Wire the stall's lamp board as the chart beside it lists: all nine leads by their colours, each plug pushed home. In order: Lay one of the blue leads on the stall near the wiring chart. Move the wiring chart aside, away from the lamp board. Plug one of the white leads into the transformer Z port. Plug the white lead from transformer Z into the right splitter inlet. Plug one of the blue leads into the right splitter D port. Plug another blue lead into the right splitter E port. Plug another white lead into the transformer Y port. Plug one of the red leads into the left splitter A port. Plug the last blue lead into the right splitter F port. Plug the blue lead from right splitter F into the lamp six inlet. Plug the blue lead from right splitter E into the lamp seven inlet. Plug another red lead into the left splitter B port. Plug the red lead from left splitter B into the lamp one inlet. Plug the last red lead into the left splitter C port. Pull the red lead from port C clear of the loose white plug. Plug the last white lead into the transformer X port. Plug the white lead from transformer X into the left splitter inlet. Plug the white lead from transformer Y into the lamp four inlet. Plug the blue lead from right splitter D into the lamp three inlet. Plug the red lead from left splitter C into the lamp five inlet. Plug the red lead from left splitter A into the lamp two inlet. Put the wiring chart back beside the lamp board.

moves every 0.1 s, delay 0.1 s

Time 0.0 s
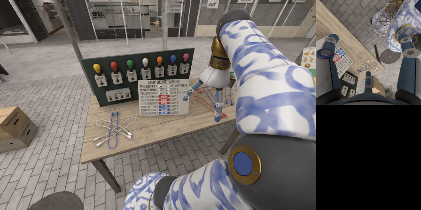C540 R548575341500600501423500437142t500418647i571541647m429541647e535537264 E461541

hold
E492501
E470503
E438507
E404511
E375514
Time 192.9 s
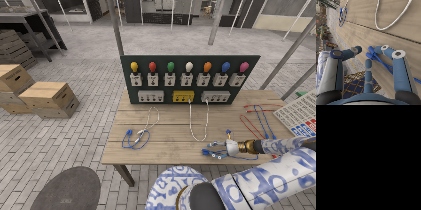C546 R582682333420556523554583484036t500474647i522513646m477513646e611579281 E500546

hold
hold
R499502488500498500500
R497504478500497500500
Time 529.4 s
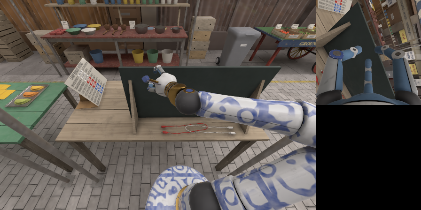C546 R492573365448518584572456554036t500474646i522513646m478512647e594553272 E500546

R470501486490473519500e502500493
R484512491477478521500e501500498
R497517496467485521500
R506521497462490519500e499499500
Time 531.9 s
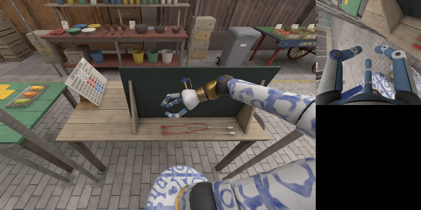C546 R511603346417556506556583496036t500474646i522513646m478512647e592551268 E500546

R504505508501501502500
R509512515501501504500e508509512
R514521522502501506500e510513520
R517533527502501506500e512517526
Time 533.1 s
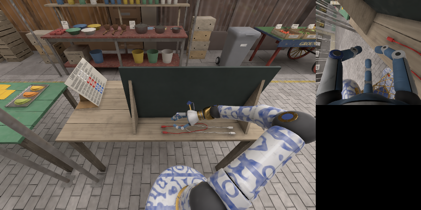C546 R529663365414551508550586495036t500474646i522513646m478512647e599576303 E500546

R509541493499498493500e493508516
R506522495e495503509
R502507498
R500501500
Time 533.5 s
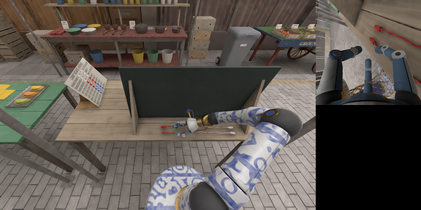C546 R532675363417555506555583496036t500474646i522513646m478512647e598579308 E500546

hold
hold
R485508503500501500500
R470517505
R463521507500502500500
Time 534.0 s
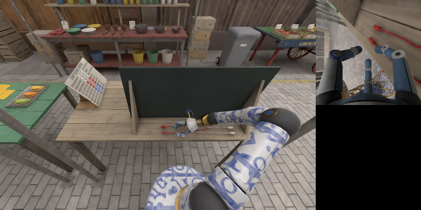C546 R528677364417556507555583495036t500474646i522513646m478512647e597582311 E500546

R466519506
R478512503
hold
hold
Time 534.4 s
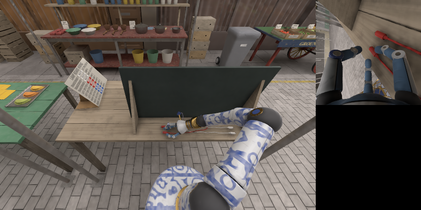C546 R517684366417556508555583495036t500474646i522513646m478512647e595587316 E500546

hold
R498504501
R496509501
R496511501
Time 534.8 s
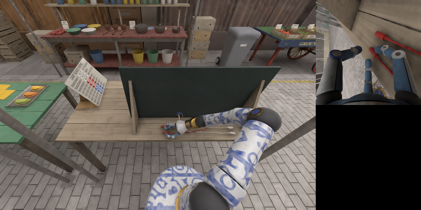C546 R516685366417556508555583495036t500474646i522513646m478512647e595589317 E500546

R498511501
R500511500
R500511500m500501500
R499509500t500502500i498503501m503502500
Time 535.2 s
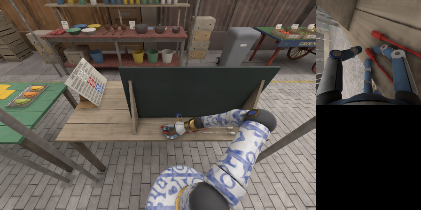C546 R516689367417555508555583495032t500474646i522508645m478508646e595592318 E500546

Rt500504500i496504501m505503501
Ri496505502
Rt500504500i495505501m505505501
Rt500504500i495505501m506505501
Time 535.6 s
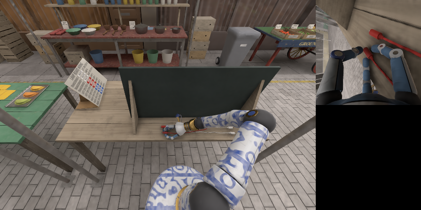C546 R516690367418556508556583495025t500478646i520503645m480504645e595592318 E500546

Rt500504500i494505501m506504501
Rt500504500m506504501
Rt500504500i494505501m506504501
Rt500504500i494505501m506504501
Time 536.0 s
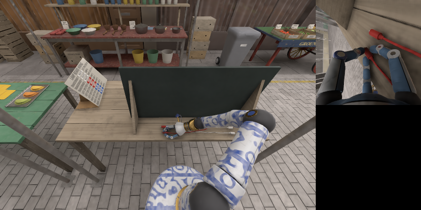C546 R516690367418556508556583495017t500482646i517502645m484502646e595592318 E500546

Rt500504500i494504501m506503501
Rt500499500i497506500m503505500
Rt500502498i494504498m506503498
R499502500
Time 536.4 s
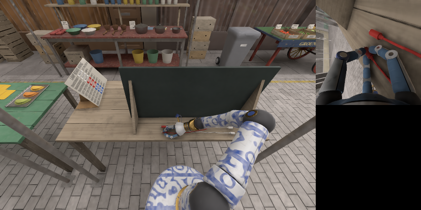C546 R516690367417556508556583495013t500485646i515501645m487501646e595593318 E500546

R499495500t500503499
R500486500t500502500m505503499
R500473500
R500463499
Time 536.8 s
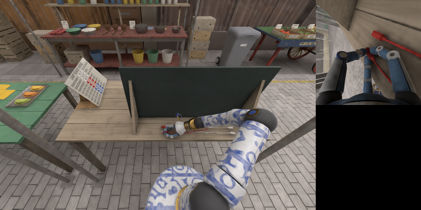C546 R516682367417556508556583495013t500487645i515505646m487505647e594588317 E500546

R500459499e495468486
R500459500500500500500e494469485
R500459500e493470485
R499462500
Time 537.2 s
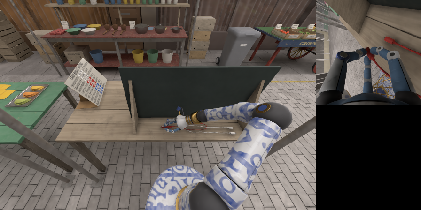C546 R516665366418556509556583495013t500487645i515505646m487505647e592574310 E500546

R500476500
hold
hold
hold
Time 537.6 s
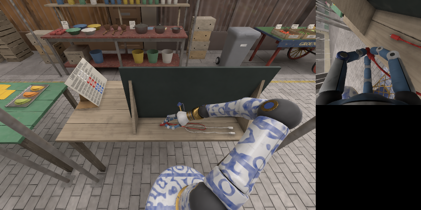C546 R515662366418556508556583495013t500487645i515505646m487505647e590569308 E500546

hold
hold
hold
hold
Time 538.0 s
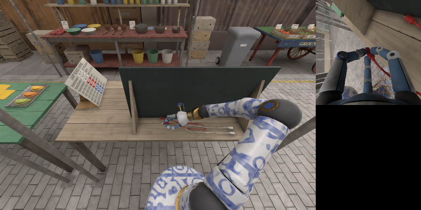C546 R516662366417556508556583495013t500487645i515505646m487505647e590570308 E500546

hold
hold
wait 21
R508480499501502502500
R515461499501504504500t500502499i493499498m508498497
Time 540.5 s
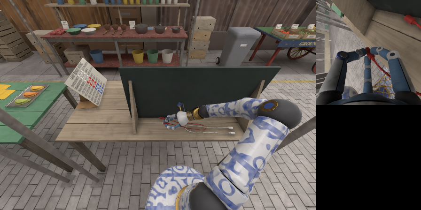C546 R517659366417555509555583494013t500487645i515505646m487505647e590568306 E500546

R519452497502505505500i492498497m508498496
R519453498502505506500
R519452498502505506500
R518451498502505506500e497481468
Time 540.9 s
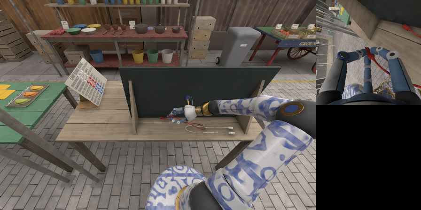C546 R524639366415549517549587493011t500488645i515505646m487504646e589557293 E500546

R518452498502505506500
R519453498502505506500
R518452498503505506500
R518452498503504507500
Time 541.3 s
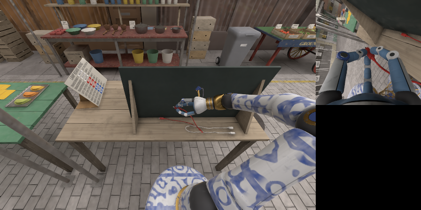C546 R533617365413542527541591492011t500488645i515505646m487504646e585549281 E500546

R520455501502504507500
R522458505502504506500
R522460506502504505500
R522460506502504505500e499496490
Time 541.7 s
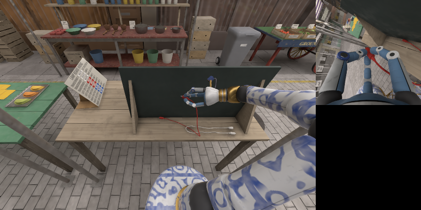C546 R540601367412536532535593492011t500488645i515505646m487504646e581544274 E500546

R522460506502504505500e500498491
R523460506502504506500
R522460506502504505500
R522459506502504505500
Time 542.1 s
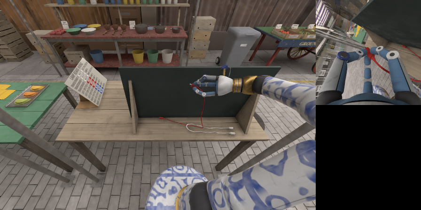C546 R549585369412529538529596493011t500488645i515505646m487504646e580543271 E500546

R522459506502504505500
R523460505502504506500
R522460506502505506500
R521460506502505505500
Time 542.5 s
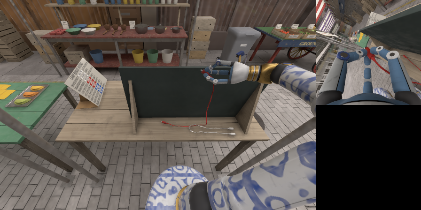C546 R558568372413522545522597493011t500488645i515505646m487504646e580543270 E500546

R517461505502504504500
R512462505502503504500e503502500
R509463505502504505500e503501500
R509463505502504505500
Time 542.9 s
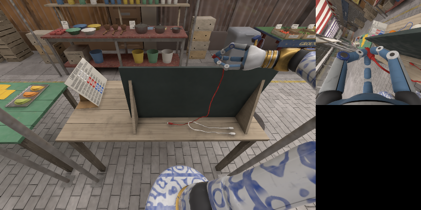C546 R564552374415517550516599495011t500488645i515505646m487504646e581544270 E500546

R508463505502504504500
R508463505502504504500
R508463505502504504500
R509463504502504504500
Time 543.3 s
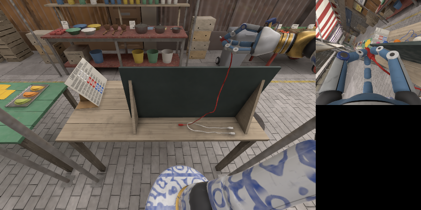C546 R568536376417511555511599496011t500488645i515505646m487504646e581544272 E500546

R508463505502504504500
R508463505502504505500
R508463505502504505500
R509463505502504504500
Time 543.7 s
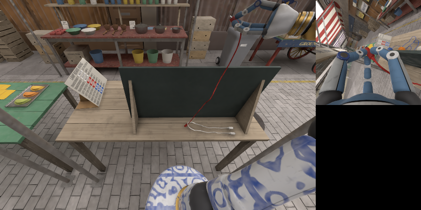C546 R571520378420505560505600498011t500488645i515505646m487504646e582545276 E500546

R509463505502504504500m508499497
R508466505502503504500
R505478504501502503500
hold
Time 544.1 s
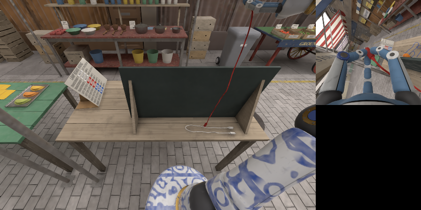C546 R574507380422501563501600500011t500488645i515505646m487505646e583548284 E500546

hold
hold
hold
hold
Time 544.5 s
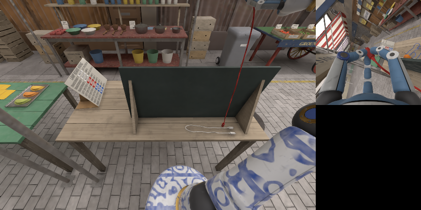C546 R574507380422500563500600500011t500488645i515505646m487505646e583548284 E500546

hold
Ri491499497
hold
hold
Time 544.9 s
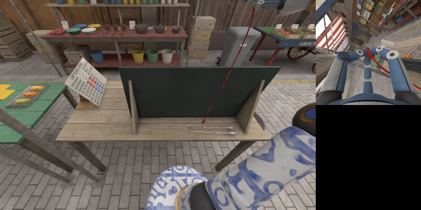C546 R574507380422500563500600500011t500488645i514505646m487505646e583548283 E500546

hold
Ri492498497
hold
hold
